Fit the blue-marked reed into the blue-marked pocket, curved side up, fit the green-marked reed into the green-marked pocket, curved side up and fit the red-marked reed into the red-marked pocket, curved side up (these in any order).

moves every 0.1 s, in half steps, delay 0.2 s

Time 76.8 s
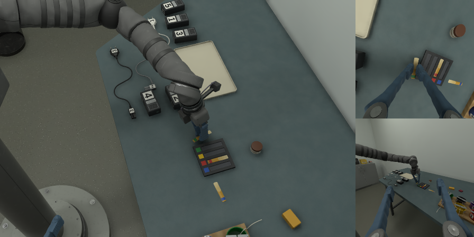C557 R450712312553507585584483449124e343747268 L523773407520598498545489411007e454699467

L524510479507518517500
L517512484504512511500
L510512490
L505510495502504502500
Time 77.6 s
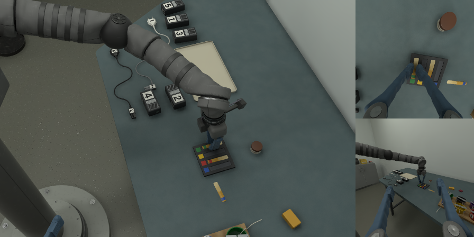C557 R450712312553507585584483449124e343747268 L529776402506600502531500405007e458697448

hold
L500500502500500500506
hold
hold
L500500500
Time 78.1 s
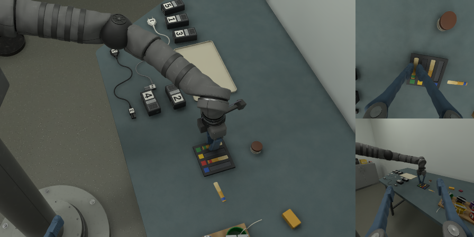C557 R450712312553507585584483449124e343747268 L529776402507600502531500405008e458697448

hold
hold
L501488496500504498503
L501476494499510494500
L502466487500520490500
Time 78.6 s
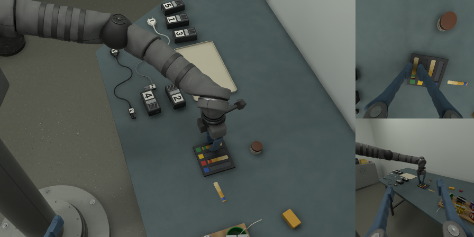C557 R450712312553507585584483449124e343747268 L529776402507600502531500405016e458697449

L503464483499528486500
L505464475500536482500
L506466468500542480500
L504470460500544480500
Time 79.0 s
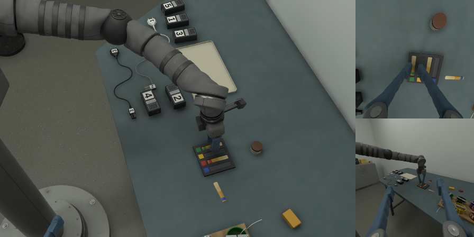C557 R450712312553507585584483449124e343747268 L529771400512599501520498402016e458694453

L506476456500546482500
L505480452500546482500
L506482450501546484500
L506486448503546485500
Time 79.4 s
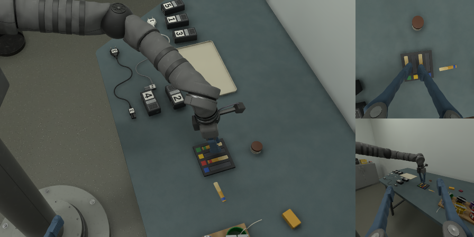C557 R450712312553507585584483449124e343747268 L530766394523597497496498400016e458693456

L506488446506548487500
L504492446508548490500
L503492444508548490500
L505496444511548492500
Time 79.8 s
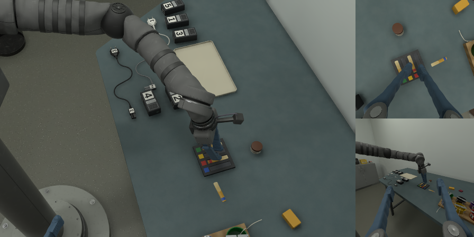C557 R450712312553507585584483449124e343747268 L531764385529595492470501405016e458692453

L505498444511548492500
L503500444511548494500
L503502444513546493500
L504506446513546493500
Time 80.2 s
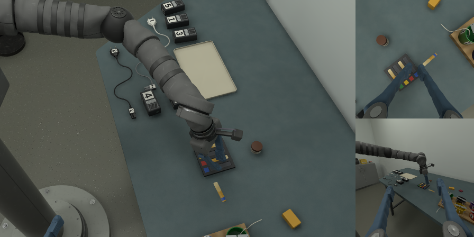C557 R450712312553507585584483449124e343747268 L532763376531594490446508416016e459691447

L503508444513546493500
L506512446513548491500
L504516448511546492500
L503520455508544490500
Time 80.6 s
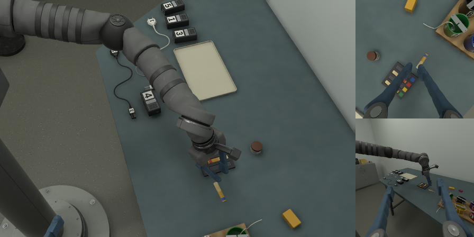C557 R450712312553507585584483449124e343747268 L532764368531594488427516433016e459691438

L502522461507538493500
L503520473505530493500
L500518482503524495500
L500514492501516496500
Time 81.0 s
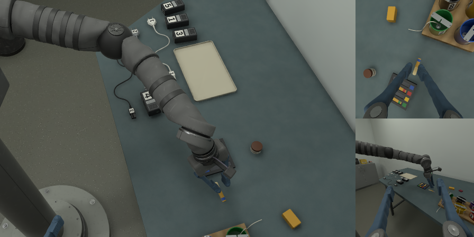C557 R450712312553507585584483449124e343747268 L533767361532593485415522453016e458692432

L501510496502510498500
hold
hold
hold
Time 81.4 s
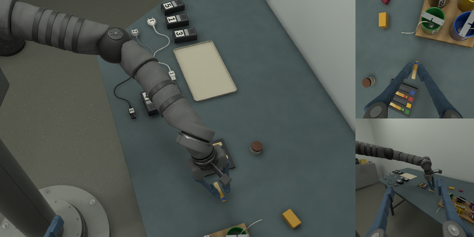C557 R450712312553507585584483449124e343747268 L533770359533593484411525461016e458693432

hold
L502508498493502505484
L505516497486504511500
L507526496479504518500
L509530496476506523500
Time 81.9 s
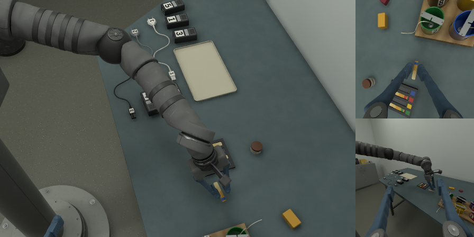C557 R450712312553507585584483449124e343747268 L533770359532593482411523462015e458694432

L507528495478506523500
L505526497480504520500
L502520498485504515500
L500514498490502510500
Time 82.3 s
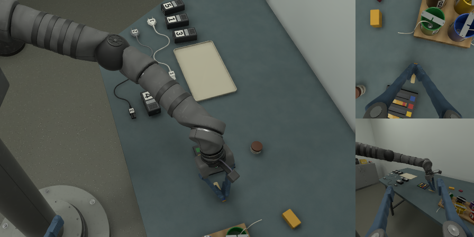C557 R450712312553507585584483449124e343747268 L534775358520593470408508463000e456698426

L500512498
L498512498
L490510500498500500500
L480506500
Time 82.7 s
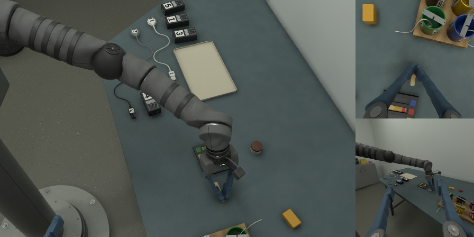C557 R450712312553507585584483449124e343747268 L534777358514593465407500464000e455699421

L461506500
L447506498
L438506496
L434508497
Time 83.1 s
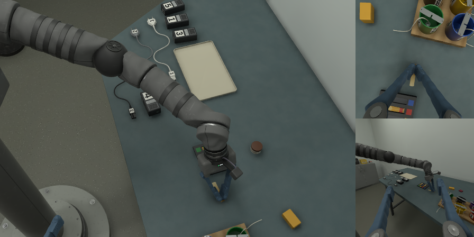C557 R450712312553507585584483449124e343747268 L531777357514592464407500463000e456701431

L442508497
L453506499
L471500500
L484494499503500504516
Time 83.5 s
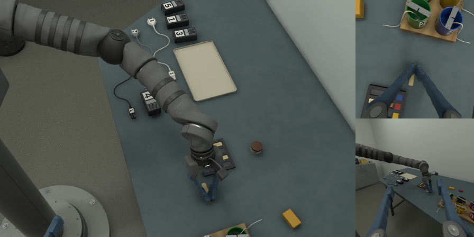C557 R449712312553507585584483449124e343747268 L522777357515592464407501463000e456702441

L496490503516500507500
L503486505529500511500
L507484507531500512500
L505486507529500511500
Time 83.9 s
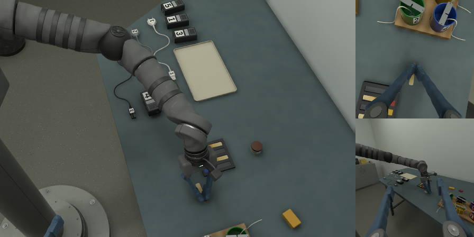C557 R450712312553507585584483449124e343747268 L520777357513594468407500463000e457699438

L503490505520500508500
L500494502513500506500
hold
L500498502
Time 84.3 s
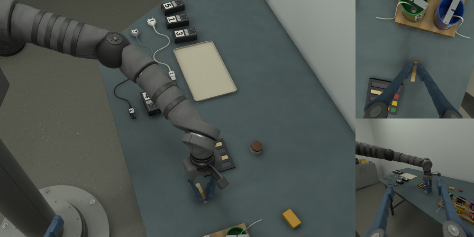C557 R450712312553507585584483449124e343747268 L520775358507598481407500463016e457694427

hold
hold
hold
L500510500507500503500
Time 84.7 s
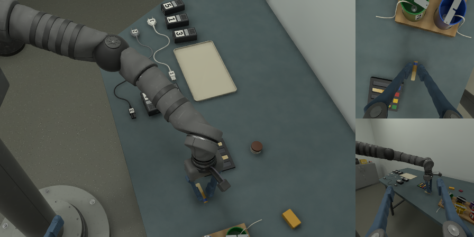C557 R450712312553507585584483449124e343747268 L520774358506598484407500463016e457694425

L500516498511500504500
L498520498513498504500
L498518498
L498516502
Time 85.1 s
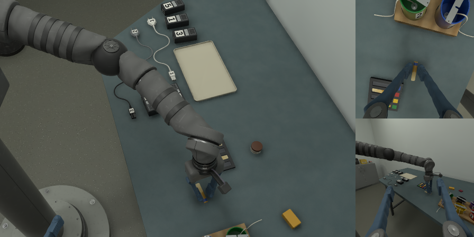C557 R450712312553507585584483449124e343747268 L520776358505599488407500463016e455694419

L500516500502500502500
L500512500
hold
hold
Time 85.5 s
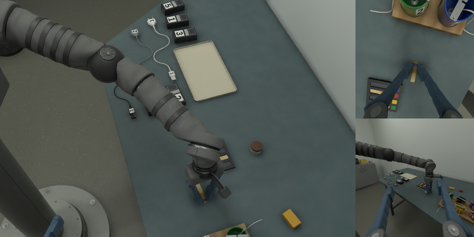C557 R449712312553507585584483449124e343747268 L520778358504599490407500463016e454695416

L500508500500500500492
hold
hold
hold
hold
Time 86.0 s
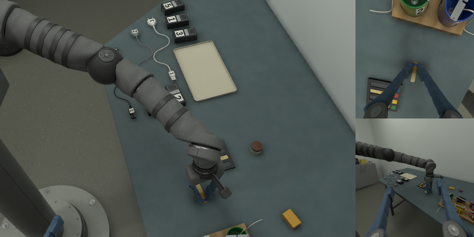C557 R449712312553507585584483449124e343747268 L520778358504599491407500463015e454695415

L500506498
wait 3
L500500498
L500492500
L503484504497492496500
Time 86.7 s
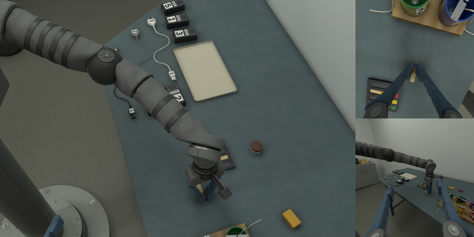C557 R450712312553507585584483449124e343747268 L520778358504599491407500463006e454695415

L508474509496482493500
L513474516495472487500
L516478519493464485500
L516482521491458484500e514504579
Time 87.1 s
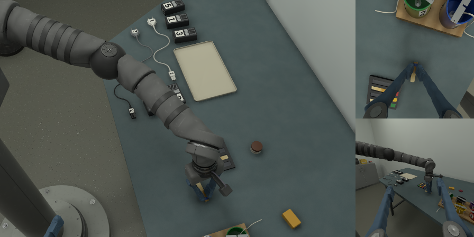C557 R450712312553507585584483449124e343747268 L521775359508599490410503456006e456693422

L519484525489456484500
L519488525487454486500
L522490526487454486500
L520492527485454487500
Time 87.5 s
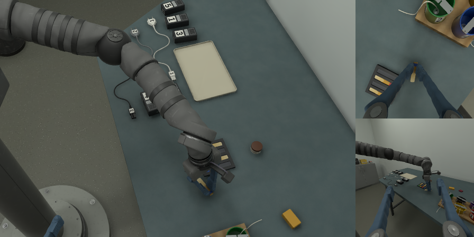C557 R450712312553507585584483449124e343747268 L524773363519597488424507436006e458694433

L520492529484454489500
L520494531485454495500
L522494530485454499500
L522496530486452503500
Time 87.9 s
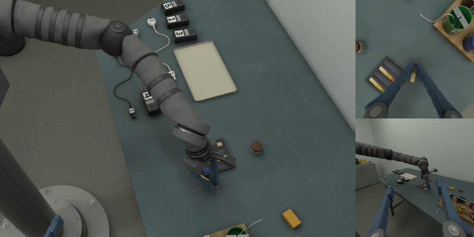C557 R450712312553507585584483449124e343747268 L527772368528595486443505418006e458695442

L521498533489452504500
L521500533489452506500
L521500533491452508500
L519500533494454511500
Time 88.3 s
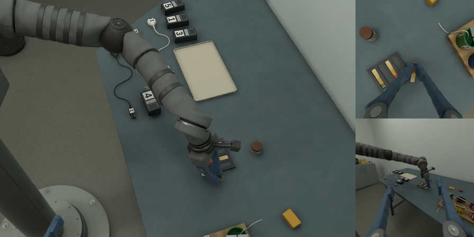C557 R450712312553507585584483449124e343747268 L531771372530595487466498406006e458696444

L518502531496454513500
L516502529501454514500
L516504529503452514500
L516504531505452513500
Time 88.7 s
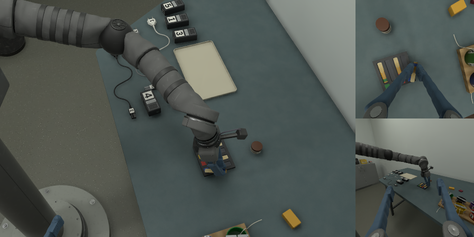C557 R450712312553507585584483449124e343747268 L534771378526596492491494401006e458696441

L516506529504452511500
L516506527506456511500
L513508522506462509500
L509510516505472507500
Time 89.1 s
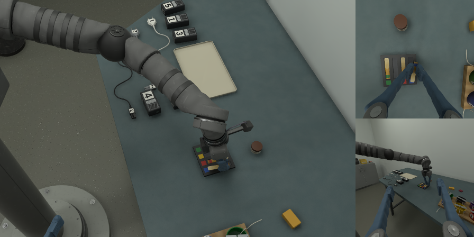C557 R450712312553507585584483449124e343747268 L536772382520598500518496402006e458695433

L507514513505480503500
L504512507
L503512504
hold
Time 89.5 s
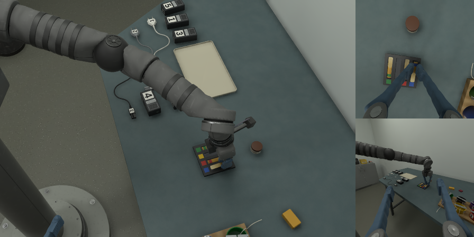C557 R450712312553507585584483449124e343747268 L538774385517598505531499405006e456695424

hold
L500502500
hold
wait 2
L500502500
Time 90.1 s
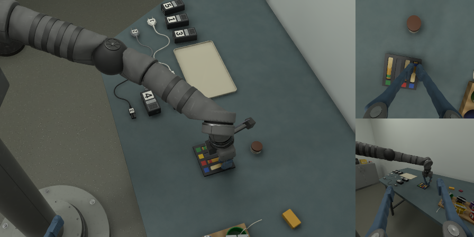C557 R450712312553507585584483449124e343747268 L538775385517598505531500405006e456695423

L500504500
hold
L500504500
hold
hold
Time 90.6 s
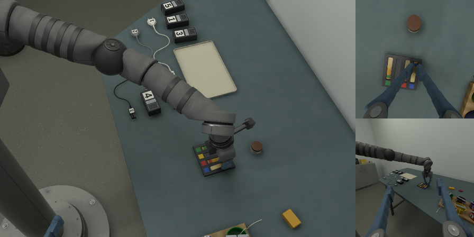C557 R450712312553507585584483449124e343747268 L538776385517598505531500405006e456695423

hold
L500500500500500500506
hold
hold
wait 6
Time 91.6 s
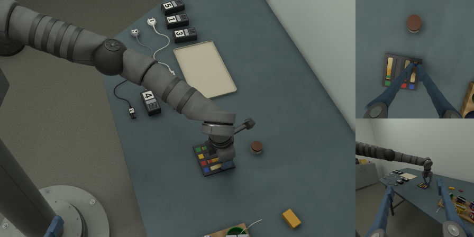C557 R450712312553507585584483449124e343747268 L538776385517598505531500405010e456695423

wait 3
L498480500498500498500
L494458501495500497540
L485430505493500493540
L471412510488502490540
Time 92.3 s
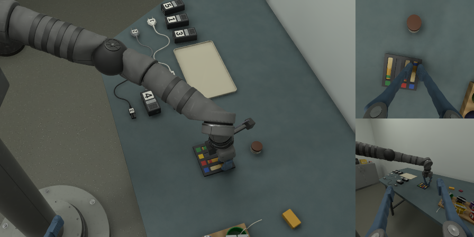C557 R450712312553507585584483449124e343747268 L538774385518598505531499405012e457694427

L454400515485502487540
L441394520483502485532e499472659
L435402521483502485500
L439412520483502487500
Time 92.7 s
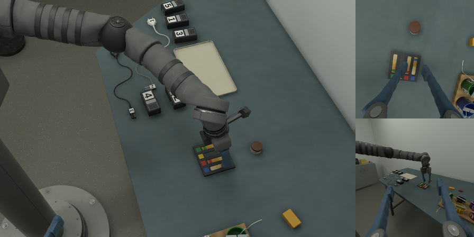C557 R450712312553507585584483449124e343747268 L533761386524597499530492405052e459689449

L449434518486502491500
L460452514491502494500
L475472509
hold
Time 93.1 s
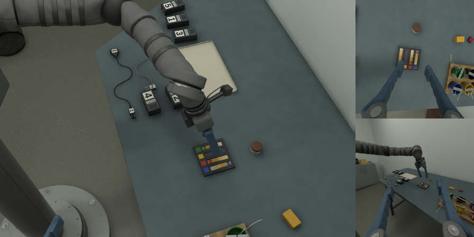C557 R450712312553507585584483449124e343747268 L524748389532594490528481406060e457687466

L494494501498500500500
hold
hold
hold
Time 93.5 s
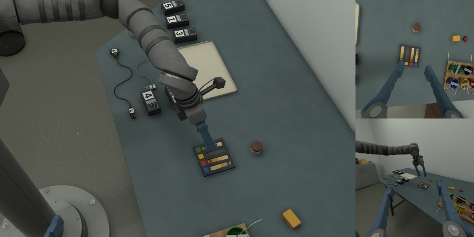C557 R450712312553507585584483449124e343747268 L522745390533594489528479406060e456686468

hold
hold
L500502500
hold
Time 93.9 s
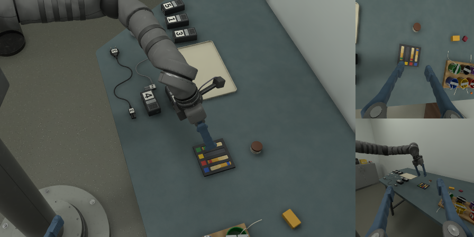C557 R450712312553507585584483449124e343747268 L522745390532594488528479406060e456686468

hold
L500500500
hold
hold
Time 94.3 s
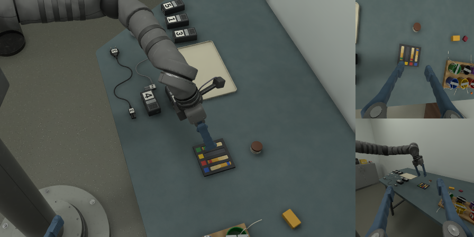C557 R450712312553507585584483449124e343747268 L522745390532594488528479406060e456686468

done
